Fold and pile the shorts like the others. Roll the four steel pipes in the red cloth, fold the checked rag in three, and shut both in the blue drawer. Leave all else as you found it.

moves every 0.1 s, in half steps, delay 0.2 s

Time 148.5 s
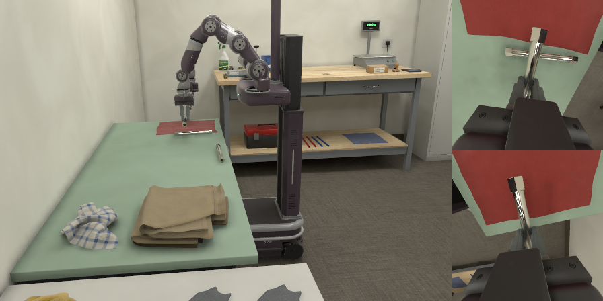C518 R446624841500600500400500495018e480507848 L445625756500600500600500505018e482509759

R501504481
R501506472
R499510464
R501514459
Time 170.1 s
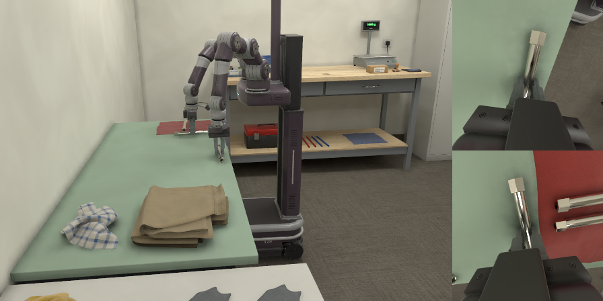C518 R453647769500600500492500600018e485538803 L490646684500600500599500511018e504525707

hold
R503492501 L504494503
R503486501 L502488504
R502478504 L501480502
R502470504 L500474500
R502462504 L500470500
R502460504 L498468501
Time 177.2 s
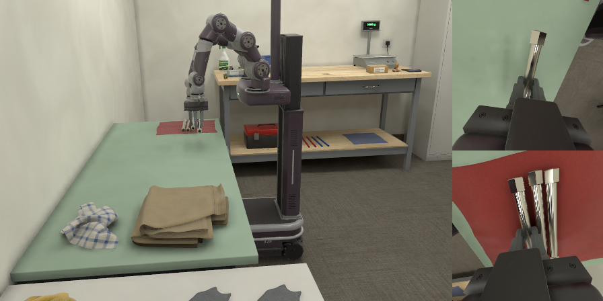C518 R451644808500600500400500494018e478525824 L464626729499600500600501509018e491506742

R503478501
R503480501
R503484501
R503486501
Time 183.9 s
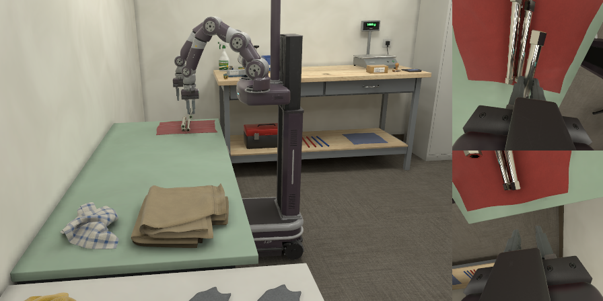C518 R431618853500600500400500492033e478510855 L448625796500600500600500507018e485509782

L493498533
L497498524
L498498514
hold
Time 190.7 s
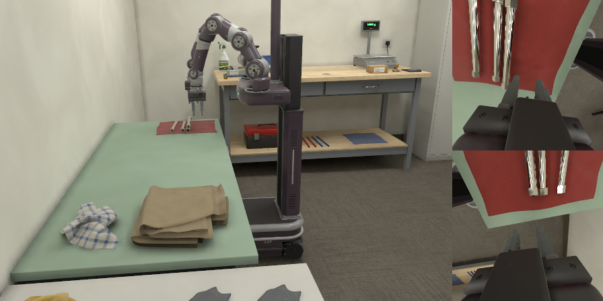C518 R451622846500600500400500491038e486505851 L459628795499600500600501507035e488508784

R551514478 L541502474500498500503
R548516479 L537502476
R543516482 L534502478
R537516485 L529502482
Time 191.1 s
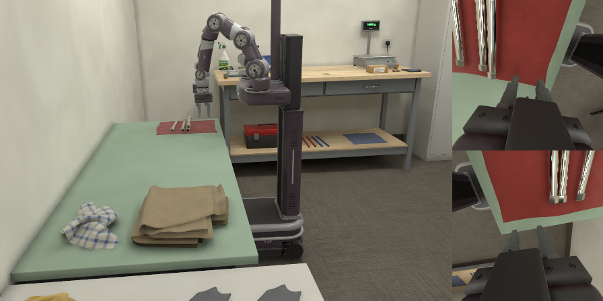C518 R463626840499600501400499491039e489504847 L468629788499600500600501508038e490506781

R529516487 L525504487
R522518491 L519508493
R519522493 L518514495500500500503
R515528494 L516522496
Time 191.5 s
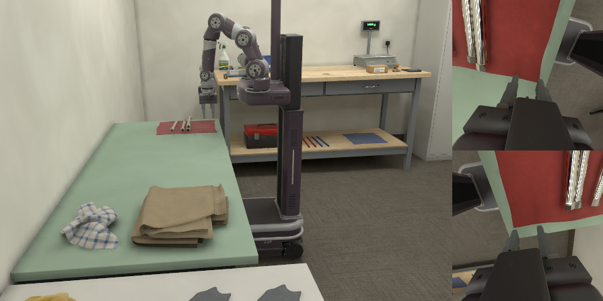C518 R470629837500600501400500491039e490506843 L474630784499600500600501508038e491505779

R515532494 L514528497
R512532494 L512530496
R513528495 L512526496
R509520495 L512520498
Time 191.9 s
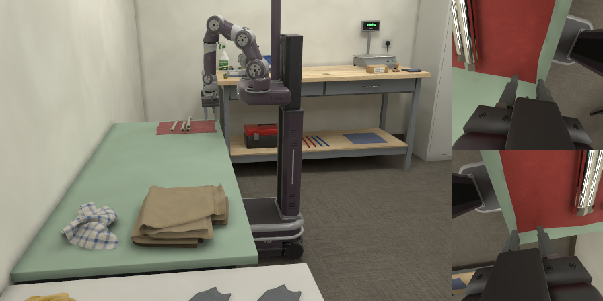C518 R473636835500600500400500491039e487510840 L477634783499600500600501509041e489509780

R508514498 L506514499
Re499510498 L504506500e508510498
hold
hold
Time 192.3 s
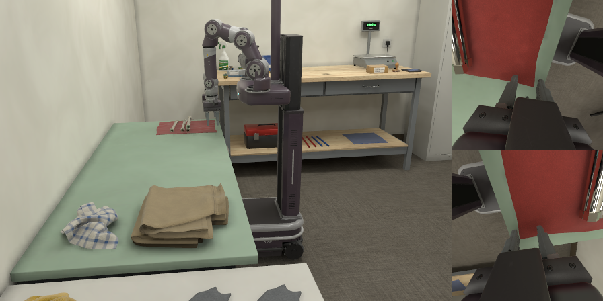C518 R475641835500600500400500491039e485514838 L478639783500600500600500508041e486513780

hold
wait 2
R503500501
R501500502 L501498502
hold
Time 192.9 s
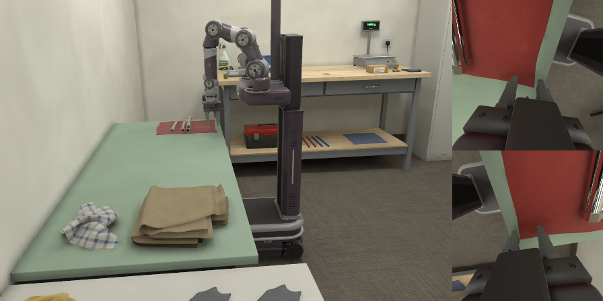C518 R475641835500600500400500491039e485515838 L478640783499600500600500509041e488514780

hold
hold
R502494499
R499488498
R496480497
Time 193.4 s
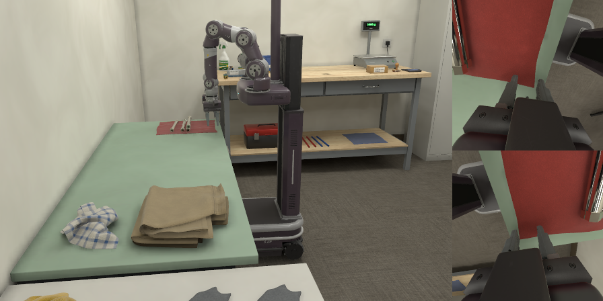C518 R475641835500600500400500491039e485515839 L478640783499600500600501508041e488514780

R496476497
R494470497
R492468497
R489470497
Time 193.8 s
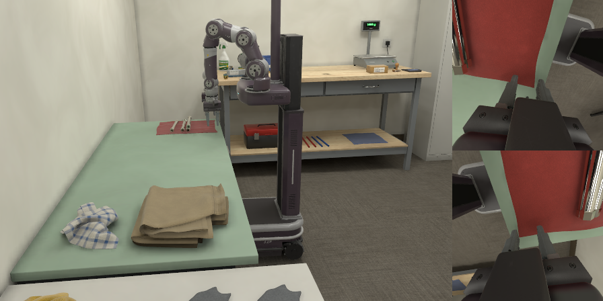C518 R474638834500600500400500491039e487512839 L478640783499600500600501508041e488514780

R488474495
R488480495
R487484496
R482490491
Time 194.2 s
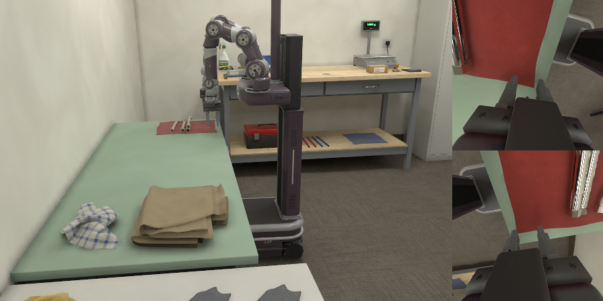C518 R472631834500600500400500491039e490507841 L478640783499600500600501508041e488514780

R478496489
R471498484500502500500
R464498478
R457498473498504501500 L502500499
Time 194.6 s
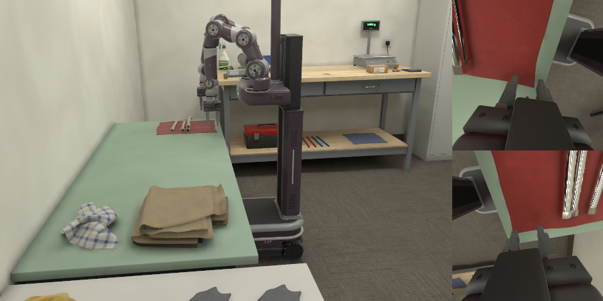C518 R467629832500600500400500491039e490507840 L478640783499600500600501508041e488514780

R453498470498504501500
R448498466500504500500
R446498465500504500500
R443498464498504501500
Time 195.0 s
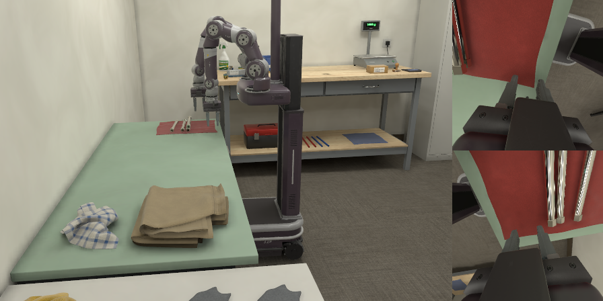C518 R458629827500600500400500494039e486509838 L478640783500600500600500508041e488514780

R442498463499506503500
R445498463499506503500
R445498463498504501500
R447498467498504501500
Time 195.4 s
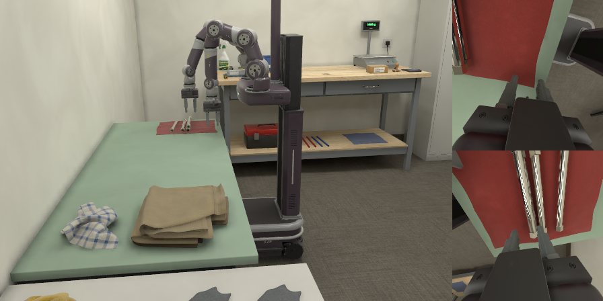C518 R445629819500600500400500497039e481514835 L478640783499600500600501508041e489514780

R450498470500504500500
R458498472
R462498475499502503500
R470498482499502503500
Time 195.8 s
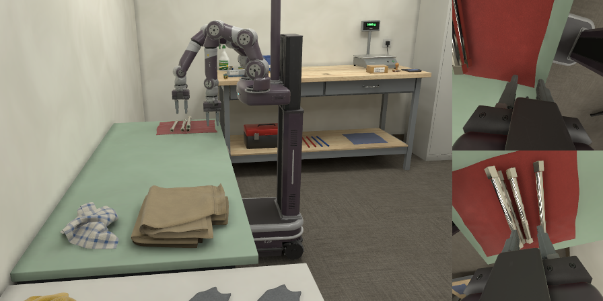C518 R433629812501600500400501501039e476521831 L478640783499600500600501509041e489514780

R479498486
R485506490498502501500
R490516494
R493526495
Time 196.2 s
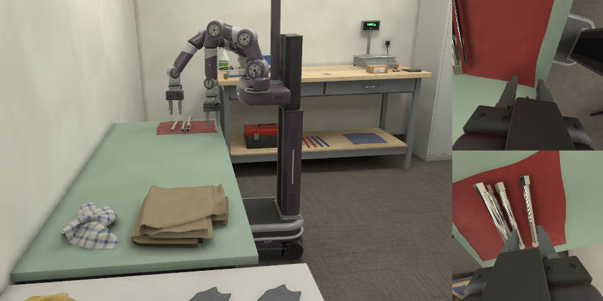C518 R426629807500600500400500502039e473525829 L478640783499600500600501508041e489514780

R493532495
R496530497
R499522498
R500510500
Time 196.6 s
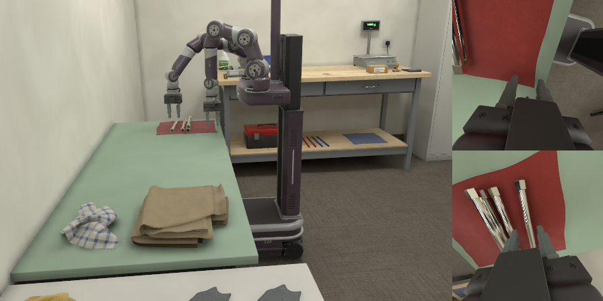C518 R424635806500600500400500503039e470531828 L478640783499600500600501508041e489514780

hold
hold
hold
R502502499500500500497
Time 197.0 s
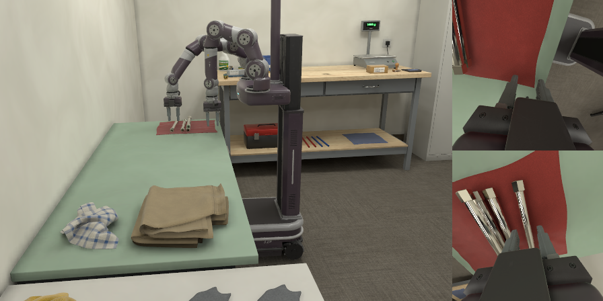C518 R423638806500600499400500502039e470533828 L478640783499600500600501508041e489514780

R502506499
R503512501
R501516502
R501516502
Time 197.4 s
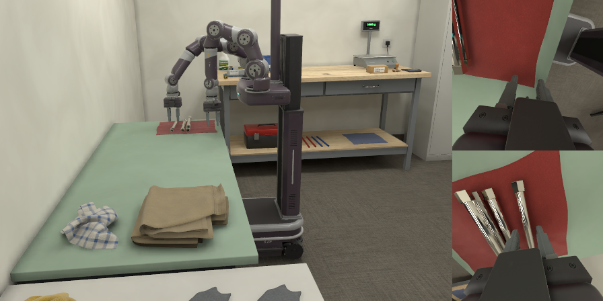C518 R423639805500600499400500503036e469534827 L478640783499600500600501508041e489514780

R503514501503500501500
R503512501
R503510501
R503510501
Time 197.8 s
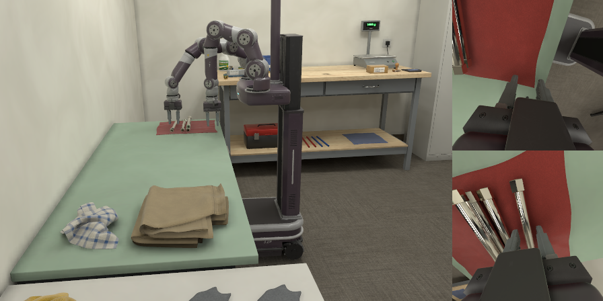C518 R424643806500600501400500503036e469537827 L478640783499600500600501508041e489514780

R501510502
R500508500
hold
R502500499
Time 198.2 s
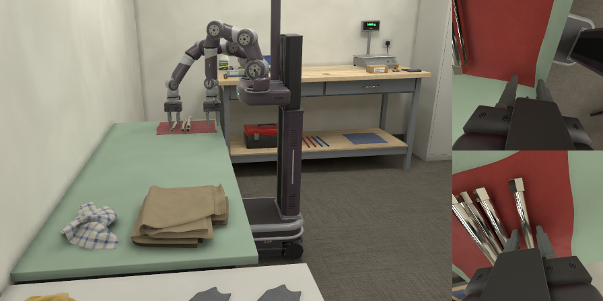C518 R424646806500600501400500503036e468539826 L478640783499600500600501508041e489514780

R503498501498500501491
hold
hold
hold
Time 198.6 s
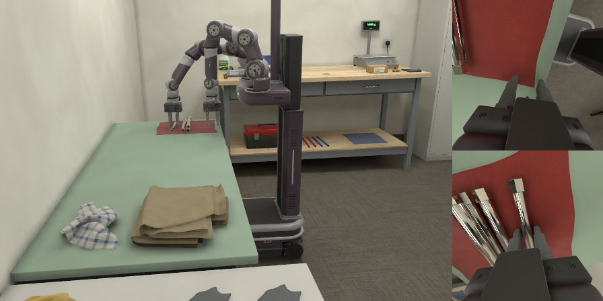C518 R423646806499600500400499502027e468539826 L478640783499600500600501508041e489514780

R503498501500500500491
hold
R500498500500500500491
hold
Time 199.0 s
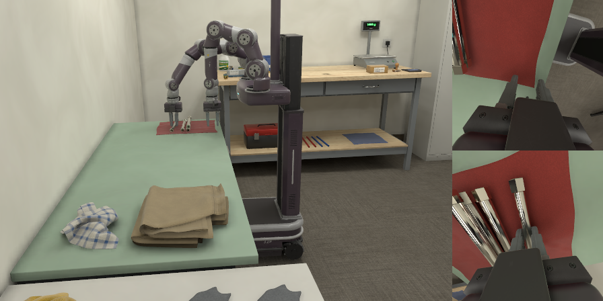C518 R424646806500600500400500502019e468539827 L478640783499600500600501508041e489514780

hold
R503498501
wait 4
R503496501
R503492501
R503488501
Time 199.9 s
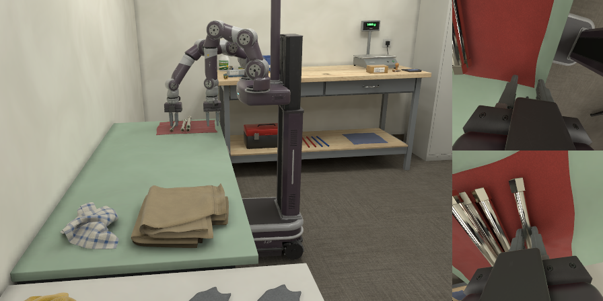C518 R424646806500600500400500502018e468539826 L478640783499600500600501508041e489514780

R503484501500498500500
R503480501
R503476501
R504478500500498500500
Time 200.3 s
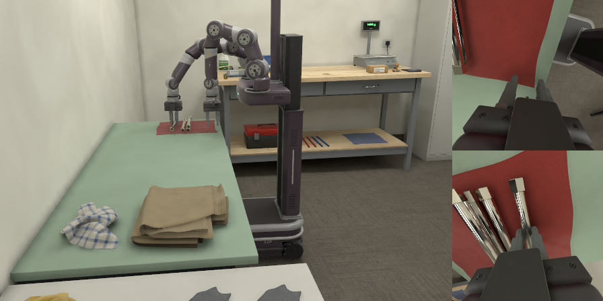C518 R424644806500600500400500502018e468537827 L478640783499600500600501508041e489514780

R504480500
R504482500500498500500
R505486502
R508492503500498500500
